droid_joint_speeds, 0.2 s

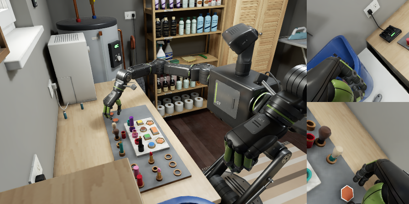R joints 89 59 -81 88 81 -61 11, 604 -312 55, -1 -1 -100, 95 32 -1, 39, tips 15 20 124, 24 74 125, 6 74 125, -10 40 66, -22 39 59. L joints 132 69 -88 85 97 -94 7, 478 419 305, 0 1 -100, -98 19 0, 0, tips 15 -41 123, 24 -49 125, 6 -50 125, -10 -41 61, -22 -40 55. Torso joints 341. Camera 786 659 674, -34 -80 -49, -91 41 -3

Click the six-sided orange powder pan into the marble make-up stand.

[-0.12, -0.01, -0.02, 0.01, -0.07, 0.12, 0.03, 0.58, 0.000, 0.000, 0.000, 0.000, 0.000, 0.000, 0.000, 0.000, 0.000, 0.000, 0.000, 0.000, 0.000, 0.000, 0.000, 0.00, 0.00, 0.00, 0.00, 0.00, 0.00, 0.00, 1.00, 0.000, 0.000, 0.000, 0.000, 0.000, 0.000, 0.000, 0.000, 0.000, 0.000, 0.000, 0.000, 0.000, 0.000, 0.000, 0.000]
